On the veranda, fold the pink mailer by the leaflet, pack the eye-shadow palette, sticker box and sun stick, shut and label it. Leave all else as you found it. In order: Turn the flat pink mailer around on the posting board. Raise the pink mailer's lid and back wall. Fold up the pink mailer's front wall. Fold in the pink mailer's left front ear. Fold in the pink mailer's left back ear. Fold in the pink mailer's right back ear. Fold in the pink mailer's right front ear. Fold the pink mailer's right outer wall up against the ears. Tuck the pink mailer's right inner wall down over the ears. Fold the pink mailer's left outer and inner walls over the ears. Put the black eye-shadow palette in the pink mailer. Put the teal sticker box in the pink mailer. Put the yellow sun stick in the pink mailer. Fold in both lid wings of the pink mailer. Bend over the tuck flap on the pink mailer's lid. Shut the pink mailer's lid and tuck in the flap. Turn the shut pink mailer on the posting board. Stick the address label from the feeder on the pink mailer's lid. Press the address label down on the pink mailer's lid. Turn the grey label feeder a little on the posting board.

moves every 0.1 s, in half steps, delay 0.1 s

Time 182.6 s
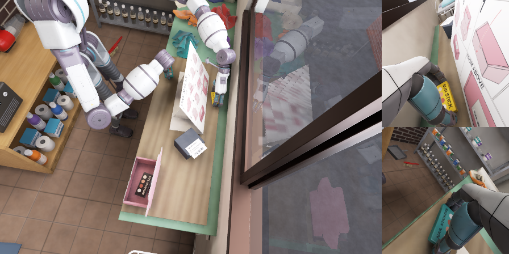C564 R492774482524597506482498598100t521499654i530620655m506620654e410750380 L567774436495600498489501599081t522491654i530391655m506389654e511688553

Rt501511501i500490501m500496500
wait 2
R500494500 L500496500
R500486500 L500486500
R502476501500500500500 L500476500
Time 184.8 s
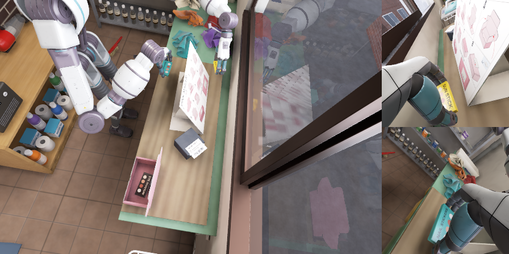C564 R489749466523597496518500598099t522499654i530619655m506619654e405747373 L567750483495600496487503599080t522491654i530391655m506390654e499674599

L472490602496498500500e443494585
L466494601497498501500e439492583
L462494600497498501500e436490581
L454492598497496501500e430486579
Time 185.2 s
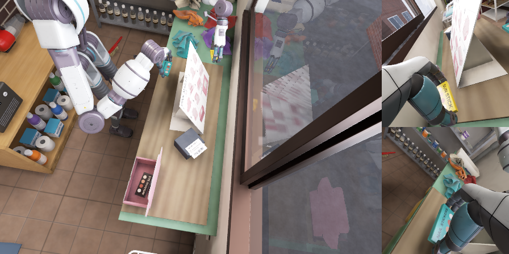C564 R489749466523597496517500598099t522499654i530619655m506619654e405747373 L561748504496600493486506599080t522491654i530391655m506390654e487672617

L447494594500494500500e426482577
L438496589500494500500e424478574
L431498585500494500500
L425498576500494500500
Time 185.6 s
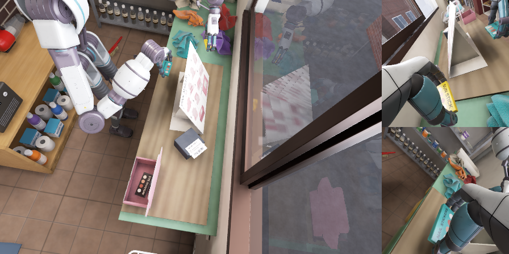C564 R489749466523597496517500598099t522499654i530619655m506619654e405747373 L550747524498600492482508598080t522491654i530391655m506390654e471668633

L420496569502494501500
L413498557502494501500
L411500548503496499500
L412500534503496499500
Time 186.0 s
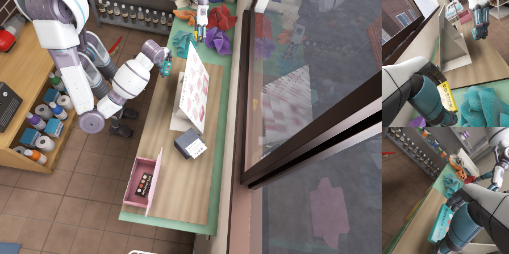C564 R489749466523597495517500598099t522499654i530619655m506619654e405747373 L533746538499600493478507597080t522491654i530391655m506390654e453663645

L417500526504496500500
L423500520504494500500
L428500516503496499500
L432502513503496499500
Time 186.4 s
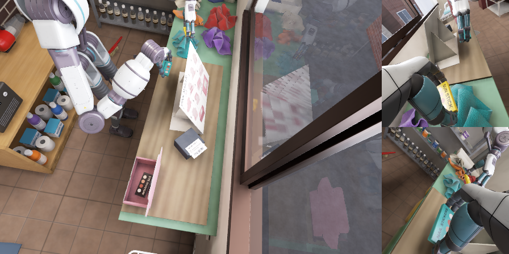C564 R489749466523597495517500598099t522499654i530619655m506619654e405747373 L516746543501600496474504597080t522491654i530391655m506390654e440658652

L440502511
L464500506
L487500502
hold
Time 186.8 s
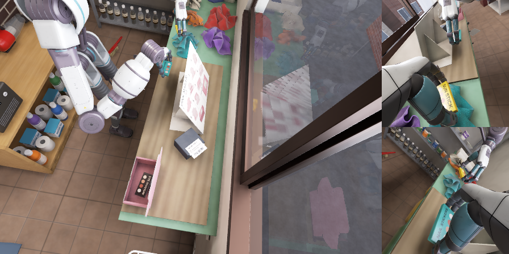C564 R489749466524597495517500598099t522499654i530619655m506619654e405747373 L506746545501600497473504596080t522491654i530391655m506390654e433656654

hold
hold
hold
hold
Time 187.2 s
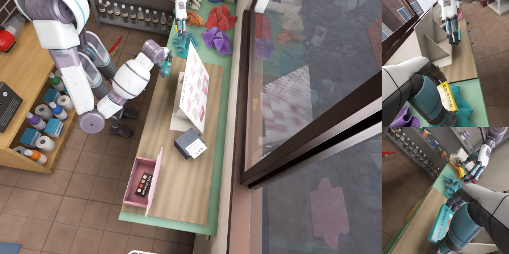C564 R489749466523597495517501598099t522499654i530619655m506619654e405747373 L506747545501600497473504596080t522491654i530391655m506390654e434656654

R500498500 L500500500500498500500
hold
hold
hold
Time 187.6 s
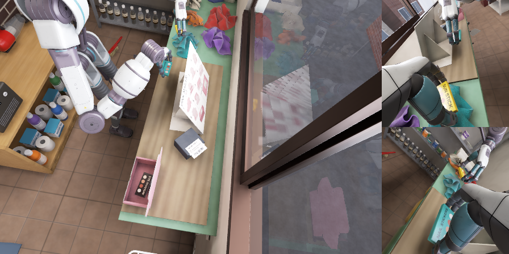C564 R489748466524597495517501598099t522499654i530619655m506619654e405747373 L506746545501600497472504596080t522491654i530391655m506390654e433656654

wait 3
Lt502487499i499510500
Le496510500
hold
hold
Lt500487500e495512501
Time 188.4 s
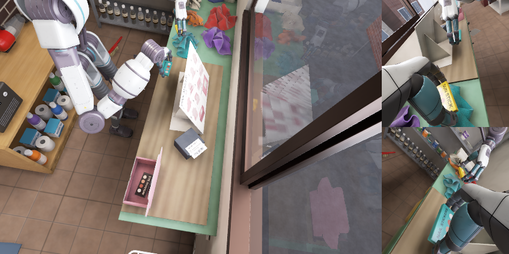C564 R489748466524597495517501598099t522499654i530619655m506619654e405747373 L506746545501600497472503596080t523491653i529391655m506390654e433657654

hold
Lt499488500i499509500e493514500
hold
Le493514500
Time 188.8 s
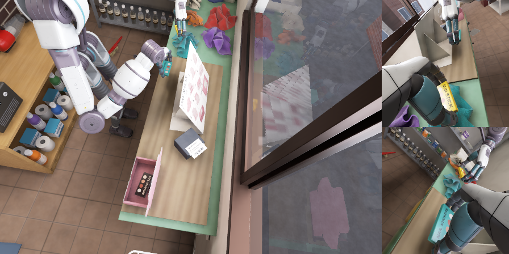C564 R489748466524597495517500598099t522499654i530619655m506619654e405747373 L506746545501600497472503596080t522491653i529391654m506390654e432659654

Lt500486500
Le496512500
hold
Le493516500
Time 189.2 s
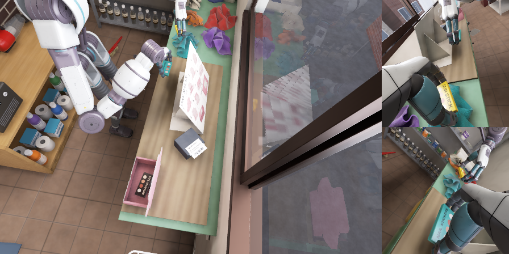C564 R489748466524597495517501598099t522499654i530619655m506619654e405747373 L506746545501600497472503596080t522491653i529391654m506390654e431662654

hold
Le491518499
Le491518499
Le488522500
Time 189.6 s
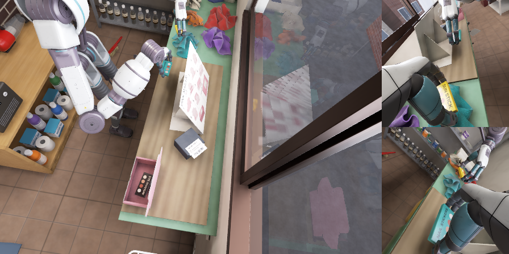C564 R489748466524597495517500598099t522499654i530619655m506619654e405747373 L507746545501600497472504596080t522491653i529391654m506390654e429665654

Le491520499
Le491520499
Le489524498
Le490528497
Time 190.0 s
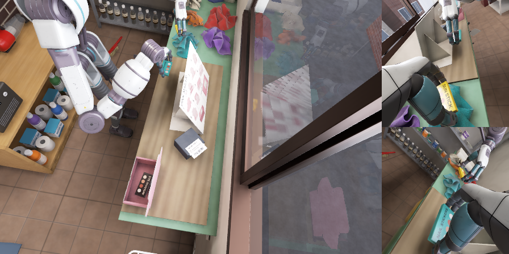C564 R489749466523597495517501598099t522499654i530619655m506619654e405747373 L506747545501600497472503596080t522491653i529391654m506390654e427670654

Le488526497
Le487536495
Le482542494
Le482546492
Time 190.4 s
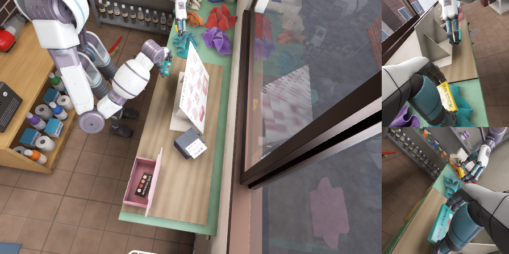C564 R489748466524597495517500598099t522499654i530619655m506619654e405747373 L506746545501600497472503596080t522491653i529391654m506390654e425677653

Le480550491
Le480556486
Le480562483
Le480566479
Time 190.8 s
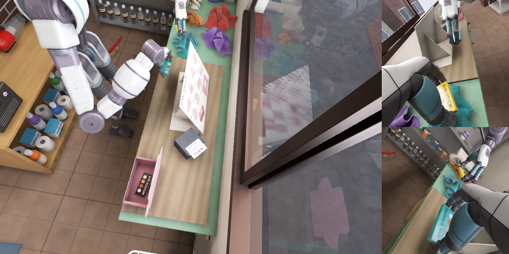C564 R489749466523597495517500598099t522499654i530619655m506619654e405747373 L506747545501600496472504596080t522491653i529391654m506390654e420688650

Le479572473
L501498498e481572470
L500498500501500498500e480572467
Le480574463
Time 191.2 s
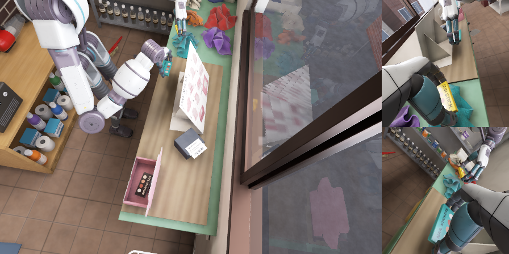C564 R489748466524597495517500598099t522499654i530619655m506619654e405747373 L506746545501600496472504596080t522491653i529391654m506390654e416703644

Lt499487500i500510501e483574458
Le488572453
Le490572450
L501500498e492572447
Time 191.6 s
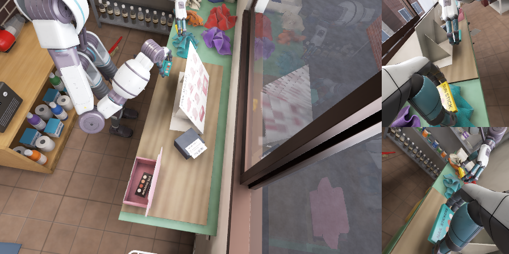C564 R489748466524597495517501598099t522499654i530619655m506619654e405747373 L506746545501600496472504596080t521491653i529391655m506390654e412718635

Le493568445
Le496564444
Le498544460
Lt502486500i500509500
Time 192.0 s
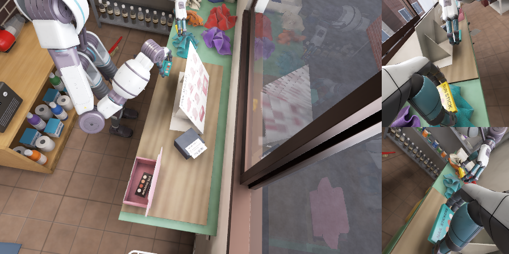C564 R489749466523597495517501598099t522499654i530619655m506619654e405747373 L506746545501600496472504596080t520491653i529391655m506390654e410731624

hold
hold
hold
B500499500
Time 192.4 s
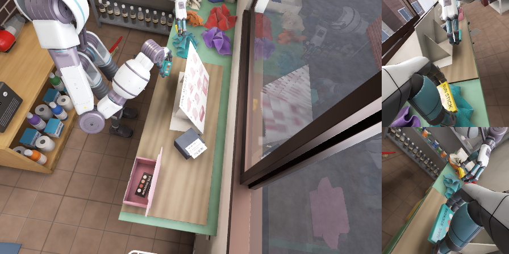C564 R489748466523597495517501598099t522499654i530619655m506619654e405747373 L506746545501600497472503596080t521491654i529391655m506390654e411731624

L500500500 B499497500
B499495500
B499493500
B498491500
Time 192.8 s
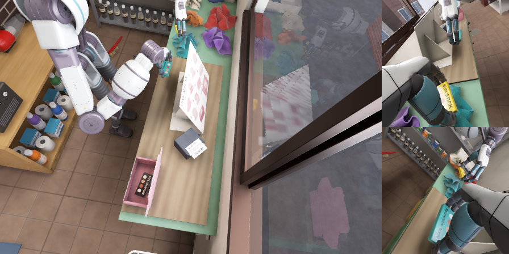C564 R488748465523597495517501598099t522499654i530619655m506619654e405747372 L506746544501600497472504596080t521491654i529391655m506390654e410731623

B497488500
B497486500
B497484500
B497482500
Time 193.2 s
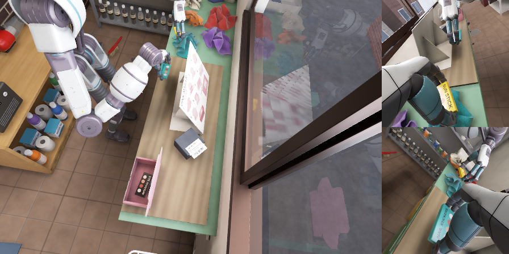C564 R486748459524597495517501598099t522499654i530619655m506619654e403747366 L504746538501600497472504596080t521491654i529391655m506390654e408731617

B496480500
B495478500
B495476499
B495474499
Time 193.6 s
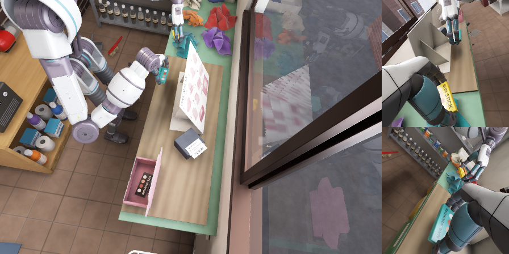C564 R483748450523597495517501598099t522499654i530619655m506619654e399747357 L501746530501600497472504596080t521491654i529391655m506390654e405731609

B495473500
B494471500
B494469500
B493468500
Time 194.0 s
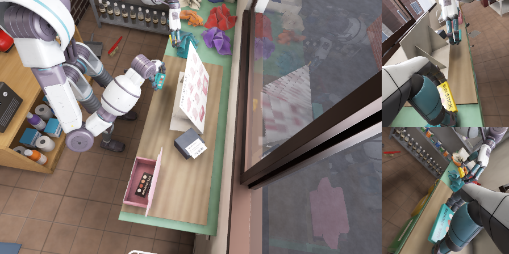C564 R480749439523597495518501598099t522499654i530619655m506619654e395747346 L497747518501600497472504596080t521491654i529391655m506390654e402731597

B493467500
B493465500
B493463499
B492462499
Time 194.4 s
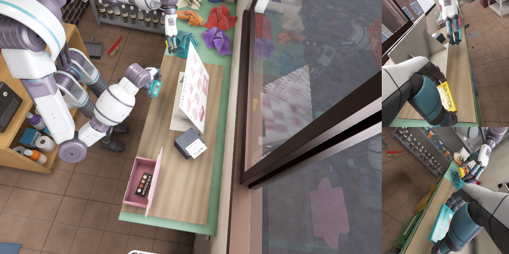C564 R475748425524597495518501598099t522499654i530619655m506619654e391747332 L492746504501600497472504596080t521491654i529391655m506390654e397731583

B492462500
B492461500
B492460500
B492459499
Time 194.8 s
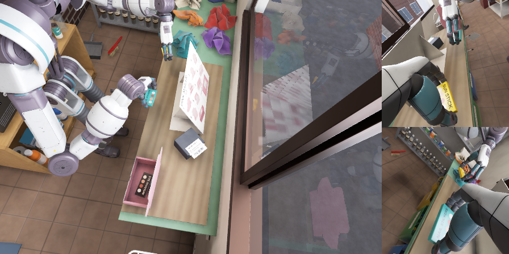C564 R469748409524597495518501598099t522499654i530619655m506619654e385747316 L487746489501600497473504596080t521491654i529391655m506390654e391731568

B492459500
B491458500
B491457500
B491457499
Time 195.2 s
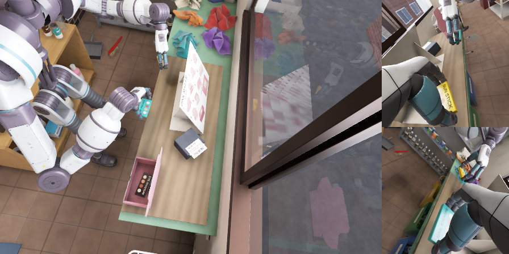C564 R463749392523597495518501598099t522499654i530619655m506619654e379747300 L481746472501600497473503596080t521491654i529391655m506390654e385731551

B492457499
B492458500
B491458500
B491458500
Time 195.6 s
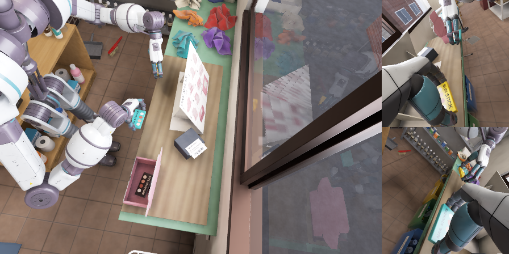C564 R457749375523597495518500598099t522499654i530619655m506619654e373747283 L475746455501600497473503596080t521491654i529391655m506390654e380731534

B491457500
B492458500
B492459499
B492460499
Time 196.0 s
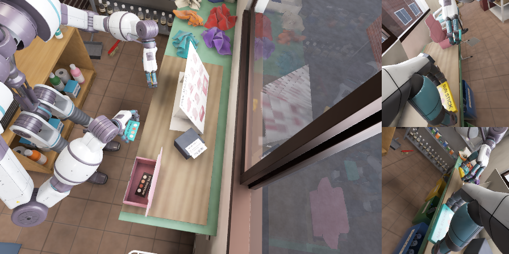C564 R451748358524597495518500598099t522499654i530619655m506619654e367747266 L469746438501600497473503596080t521491654i529391655m506390654e374731517

B492460500
B492461500
B492462500
B492463500
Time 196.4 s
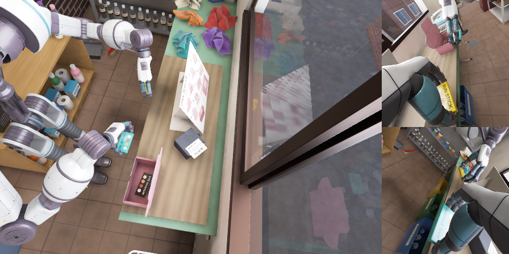C564 R445748343523597495518501598099t522499654i530619655m506619654e361747250 L463746422501600497473503596080t521491654i529391655m506390654e368731502

B493464500
B493466499
B494468499
B494469500
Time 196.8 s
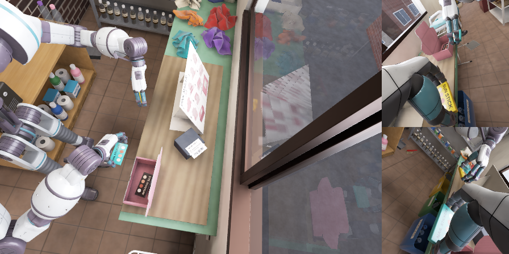C564 R441748329523597495518500598099t522499654i530619655m506619654e356747237 L459746408501600497473503596080t521491654i529391655m506390654e364731488

B494470500
B494472500
B494474500
B495475500
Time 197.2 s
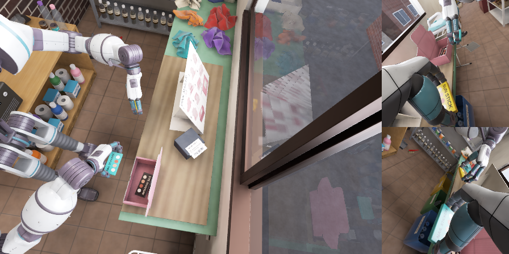C564 R436748317523597495518500598099t522499654i530619655m506619654e352747225 L454746397501600497473503596080t521491654i529391655m506390654e360731477

B496477500
B496479500
B496481500
B496483500
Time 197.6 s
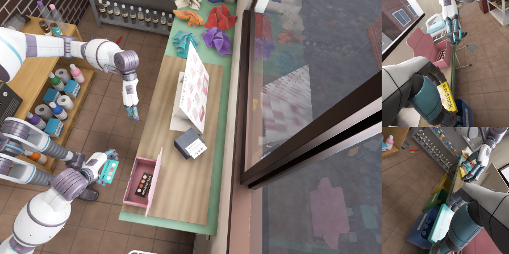C564 R434749309523597495518500598099t522499654i530619655m506619654e349747217 L452746388501600497473503596080t521491654i529391655m506390654e356731468

B497486500
B498488500
B498490499
B498492499
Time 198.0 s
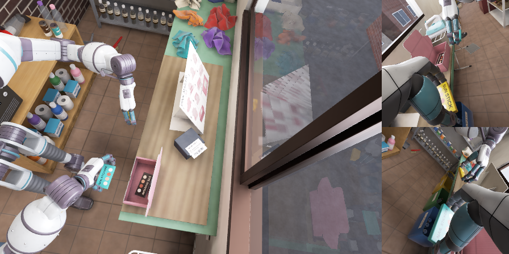C564 R432748304524597495518500598099t522499654i530619655m506619654e347747212 L450746383501600497473503596080t521491654i529391655m506390654e355731463

B499494500
B499496501
hold
hold
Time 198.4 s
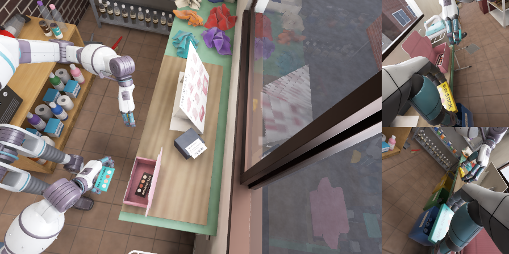C564 R431748302523597495518500598099t522499654i530619655m506619654e346747210 L449746381501600497473503596080t521491654i529391655m506390654e354731461

hold
R527502502500502500500
R556504500500504500500
R581506501500506500500
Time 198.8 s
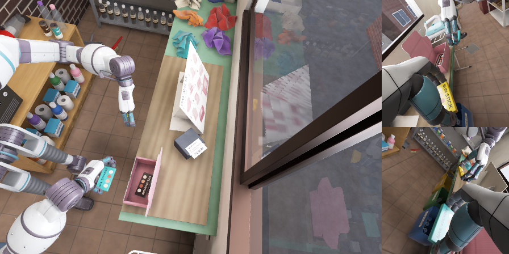C564 R436749302523597495520501598099t522499654i530619655m506619654e350747211 L449746382501600497473503596080t521491654i529391655m506390654e354731461

R590508505500508500500e554502530
R593508504500508500500e557502534
R593508504501508498500e555500533
R590506502501508498500e553496529
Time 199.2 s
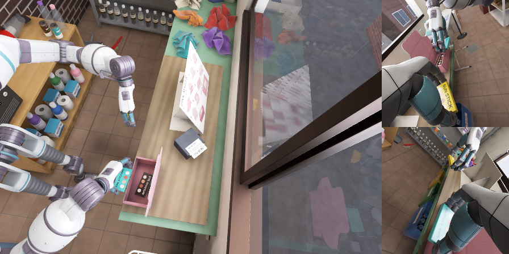C564 R455751303522597494525501597099t522499654i530619655m506619654e362747217 L449747382501600497473503596080t521491654i529391655m506390654e354731461

R582504502501506498500t500512501i499490501e549494527
R569504501499506497500
R553506501
R530502501
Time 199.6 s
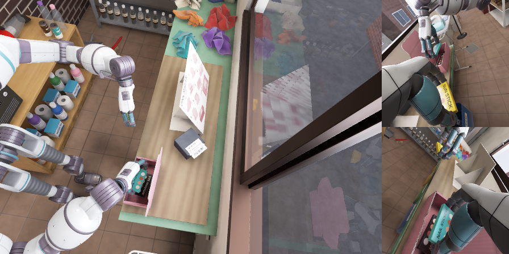C564 R470752303523597493529501596099t521499654i529618655m506619654e371746222 L449747382501600497473503596080t521491654i529391655m506390654e354731461

R511500502
hold
hold
R505514499500502500500
